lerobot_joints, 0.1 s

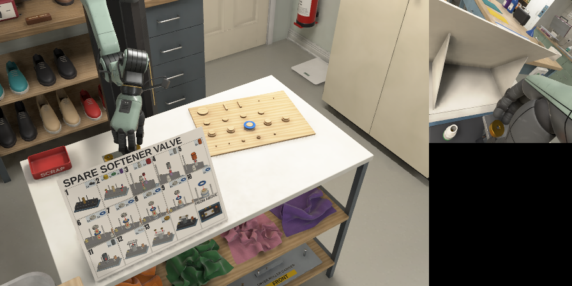R joints -39 28 99 -24 -98 34, 608 340 154, -1 1 -100, 100 -7 -1, 34, tips 20 30 148, 31 83 150, 8 83 150, -13 48 80. Torso joints 631. Base. Camera 1536 791 1042, -73 -16 -66, -20 98 -1
{"j1.pos": -38.8, "j2.pos": 28.4, "j3.pos": 99.2, "j4.pos": -23.7, "j5.pos": -98.1, "j6.pos": 33.5, "grip.pos": 29, "thumb_x.pos": 20.0, "thumb_y.pos": 29.8, "thumb_z.pos": 148.3, "index_x.pos": 30.9, "index_y.pos": 82.9, "index_z.pos": 149.6, "middle_x.pos": 8.1, "middle_y.pos": 82.6, "middle_z.pos": 149.7, "ring_x.pos": -13.2, "ring_y.pos": 48.2, "ring_z.pos": 79.7, "t1.pos": 630.7, "forward.pos": 0.0, "left.pos": 0.0, "turn_left.pos": 0.0}

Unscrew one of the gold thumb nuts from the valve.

{"j1.pos": -42.0, "j2.pos": 31.7, "j3.pos": 93.3, "j4.pos": -33.2, "j5.pos": -103.6, "j6.pos": 48.6, "grip.pos": 22, "thumb_x.pos": 19.0, "thumb_y.pos": 35.8, "thumb_z.pos": 148.3, "index_x.pos": 30.9, "index_y.pos": 76.9, "index_z.pos": 149.6, "middle_x.pos": 8.1, "middle_y.pos": 75.5, "middle_z.pos": 149.7, "ring_x.pos": -13.2, "ring_y.pos": 48.2, "ring_z.pos": 79.8, "t1.pos": 630.7, "forward.pos": 0.0, "left.pos": 0.0, "turn_left.pos": 0.0}
